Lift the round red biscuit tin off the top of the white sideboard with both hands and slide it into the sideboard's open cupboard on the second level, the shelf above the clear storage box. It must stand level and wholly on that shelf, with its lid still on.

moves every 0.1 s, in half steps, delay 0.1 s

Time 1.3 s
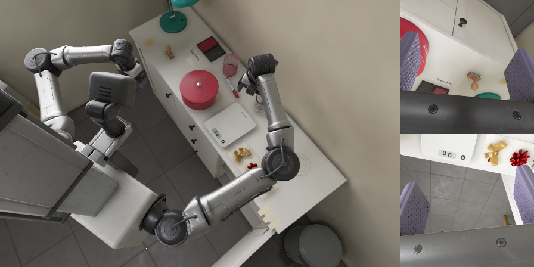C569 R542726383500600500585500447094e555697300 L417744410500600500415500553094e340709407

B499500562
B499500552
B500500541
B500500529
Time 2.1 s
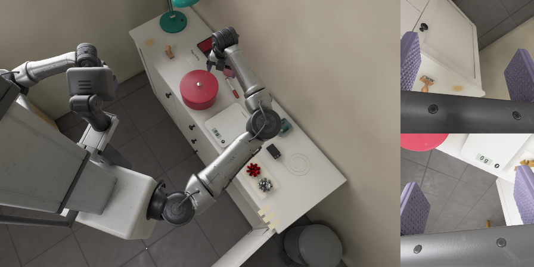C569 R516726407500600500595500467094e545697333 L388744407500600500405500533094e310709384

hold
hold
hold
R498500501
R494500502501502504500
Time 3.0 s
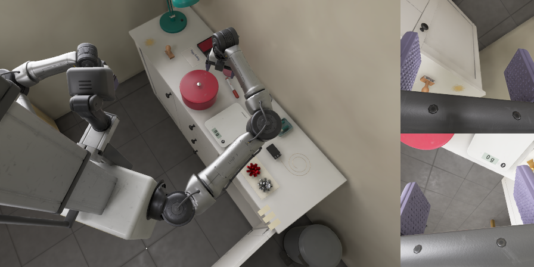C569 R514727408494600502594506466094e546699332 L388744407500600500406500533094e311709384

R461500510505512528500e503506497
R457498510504514532500e504514499
R451494509503516537500e505518496
R444488509503518541500e505518496
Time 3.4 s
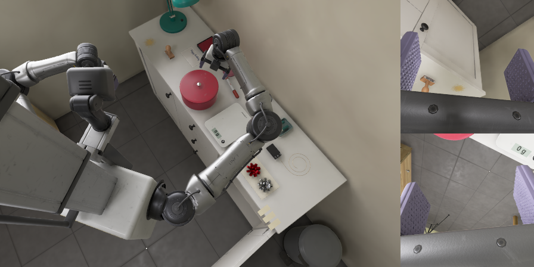C569 R506727409475597506587525459094e546701332 L388743407500600500406500533094e311709384

R442480510503520547500e507522496
R440472511500524552500e507522496
R440464511495526556500e508524491
R445454511490528562500e506526494
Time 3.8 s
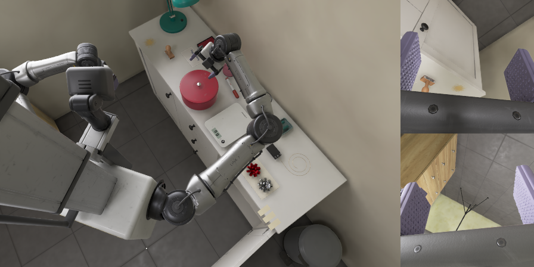C569 R493723412445582514566553447094e547705332 L388743407500600500406500533094e311709384

R452442513488530567500e508530493
R459432515483532571500e508530493
R469424516476532575500e508528491
R484420516469532579500e508532491
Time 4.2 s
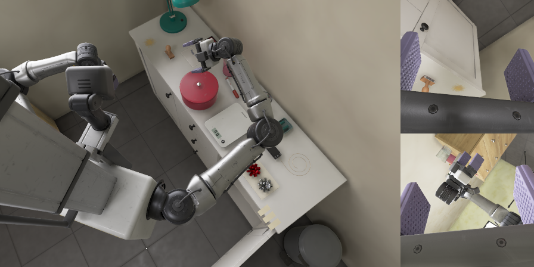C569 R482710414416549523521569430094e549710330 L388743407500600500406500533094e311709384

R502410518466532584500e509532489
R520410523459530589500e508536487
R540414527454528592500e506540487
R558422530448524594500e506540486
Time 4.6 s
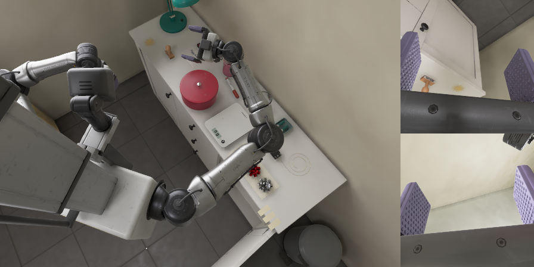C569 R482692419408501538466542416094e550717328 L388743407500600500405500533094e311709384

R575432531445520597500e507536483
R590444532444518600500e507534483
R598462532442514600500e505536484
R600478529444512600500e504532486
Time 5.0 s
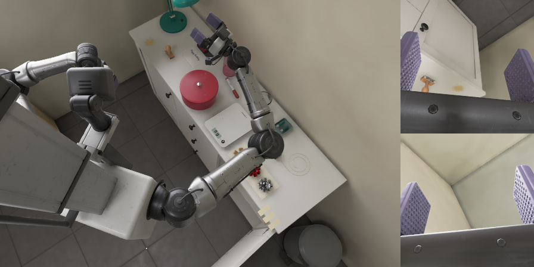C569 R497677425431461561446472421094e552724325 L388744407500600500406500533094e311709384

R595492527444510595500
R584504521444506589500
R569512514447504584500
R552520506448504575500e499516496
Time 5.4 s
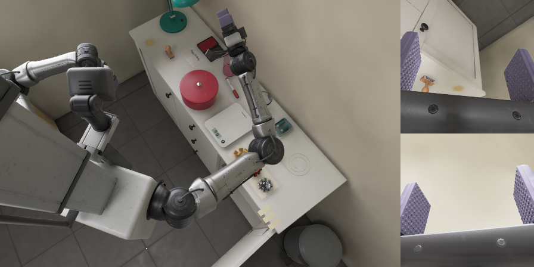C569 R518674431468456584484416449094e553730321 L388744407500600500406500533094e311709384

R532526500448502567500e496518499
R513532494446498561500e496510501
R495536485443492558500e497504503
R480544477440488555500e497498505
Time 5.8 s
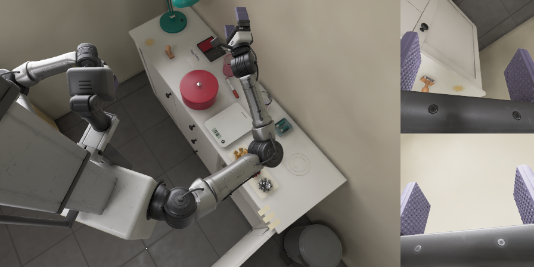C569 R526680431486481597533406486094e553733321 L388744407500600500405500533094e311709384

R466560473433486559500e497500505
R458578473426488570500e496498508
R457588478423496575500e494500508
R464588484427506574500e496494508
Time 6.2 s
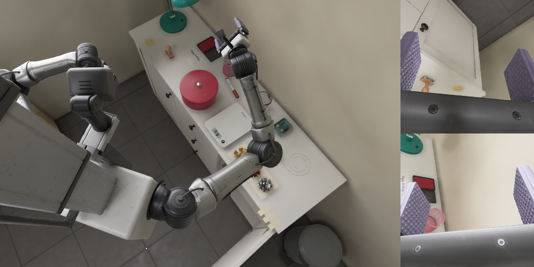C569 R519693426476521595571437532094e552733321 L388744407500600500406500533094e311709384

R472584492433514567500e497496505
R482580495438520562500e496496508
R487576498440526557500e494500508
R489572499444530554500e496496508
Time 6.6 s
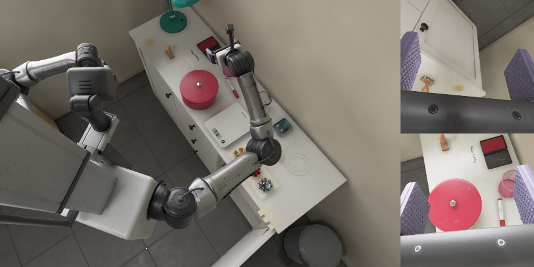C569 R513711423464551578591501541094e551733323 L388744407500600500406500533094e311709384

R491570499444534549500e497496505
R494566495445536545500e497496505
R494564494448538542500e497498505
R496562493449540539500e497502503
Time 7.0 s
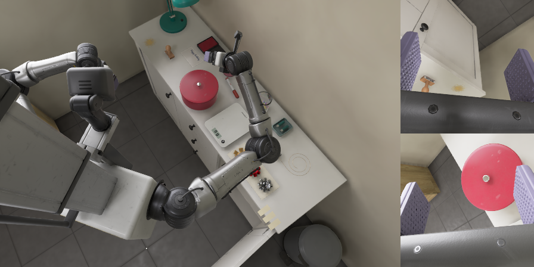C569 R511726423459567562588547507094e551732324 L388744407500600500406500533094e311709384

R497560490448540535500e495502506
R497556490450538533500e497500503
R498550488453538530500e499498503
R500546487455538525500e499498503
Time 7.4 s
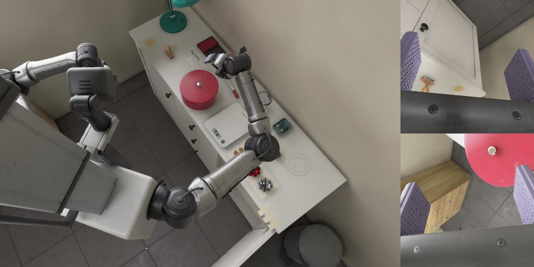C569 R510740421456576547568563462094e550732325 L388744407500600500406500533094e311709384

R502544487457538522500e497500505
R500540487458538520500e497500503
R500538487459536517500e497500503
R502536487463534516500e499500503
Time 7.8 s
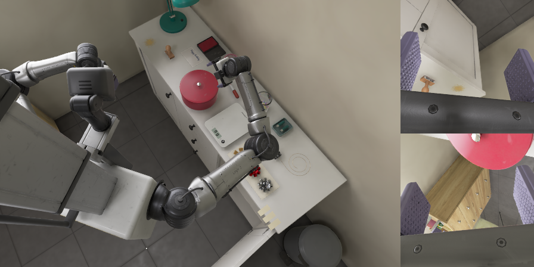C569 R510749418454582534540554426094e549732325 L388743407500600500406500533094e311709384

R502532487464532513500e499500503
R502528487468530512500e499500503
R501526489470528510500e498500501
R503524489471526509500e499500503
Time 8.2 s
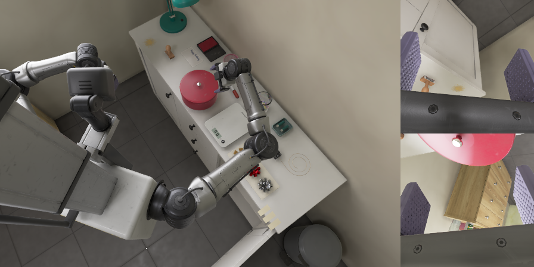C569 R510756415452584523515534407094e549732326 L388744407500600500406500533094e311709384

R503520489475522506500e499500503
R503518491478520505500e499500503
R502516493480518504500e499496503
R500514494483516505500
